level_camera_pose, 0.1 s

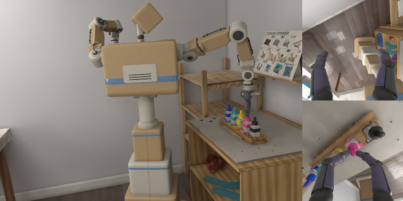R 534 524 1578, 0 100 0, -47 0 -88, 12, tips 0 -13 146, 0 15 146. L -283 228 2146, 0 100 0, 99 0 -14, 126, tips 0 75 146, 0 -74 147. Base. Camera 679, -2 24 97, 100 8 0
R634631645500600500453500412012t500500500i500500500 L429557787500600500599500486126t500500500i500500500 B500500500

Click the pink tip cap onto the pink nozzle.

R634631645500600500453500412018t500497500i500503500
